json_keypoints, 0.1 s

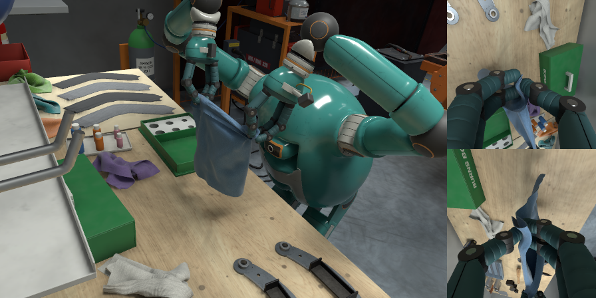R 479 -1 288, 22 25 -94, -97 3 -22, 0, tips 0 -6 144, 12 7 146, -12 8 146. L 479 207 290, 45 -14 -88, 85 -22 47, 0, tips 0 6 143, 12 -9 146, -12 -8 145. Base. Camera 978 697 654, -56 -66 -51, -79 61 7
{"right": {"points": [451.9, -31.3, 400.9, 488.3, -1.1, 290.1, 468.8, -0.6, 285.7], "thumb": [0.0, -6.4, 144.3], "index": [11.5, 7.1, 145.7], "middle": [-11.5, 7.9, 146.4]}, "left": {"points": [424.9, 223.7, 396.2, 487.5, 204.4, 295.2, 470.4, 208.7, 285.8], "thumb": [0.0, 5.6, 143.2], "index": [11.5, -9.4, 145.9], "middle": [-11.5, -8.1, 144.7]}, "base": [0.0, 0.0, 0.000]}

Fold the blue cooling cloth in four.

{"right": {"points": [447.1, -32.4, 400.2, 486.8, -2.7, 290.5, 467.5, -2.0, 285.5], "thumb": [0.0, 1.6, 140.3], "index": [11.5, 0.3, 142.8], "middle": [-11.5, 0.3, 143.1]}, "left": {"points": [412.4, 221.9, 390.6, 485.5, 204.2, 296.6, 470.0, 210.1, 285.5], "thumb": [0.0, -2.2, 139.5], "index": [11.5, -2.0, 142.8], "middle": [-11.5, -3.0, 143.1]}}
